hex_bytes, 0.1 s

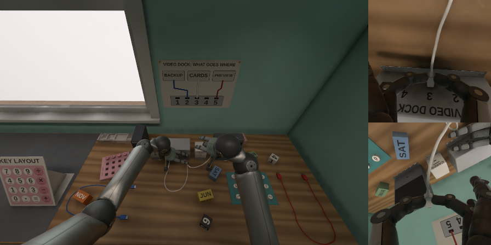R 137 569 402, 1 84 54, -90 -23 38, 7, tips 0 -15 128, 23 77 145, 0 10 131, -23 78 145. L -83 763 472, 7 96 26, -100 6 8, 8, tips 0 16 129, 23 -103 129, 0 -10 130, -23 -103 129. Base. Head 0 44. Camera 1554, 0 70 72, 100 0 0

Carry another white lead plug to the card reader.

800800800800800800FFF8008008008008008008008008008008008007F27FF7FE800800800FFF800800800800800800800800800800800800800800800800800
